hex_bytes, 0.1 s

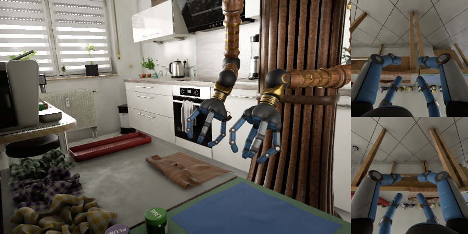R 90 311 953, -46 82 -34, -4 -40 -92, 68, tips 0 -44 179, 43 0 179, 0 44 179, -43 0 179. L 231 310 764, -45 83 -33, 89 40 -23, 68, tips 0 44 179, 43 0 179, 0 -44 179, -44 0 179. Base. Camera 1100, -1 22 98, 100 5 0

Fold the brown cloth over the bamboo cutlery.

8008138277E67E4801A5B8008008008008008008008008008008008008037FC8238137E37F3A63800800800800800800800800800800800800800800800
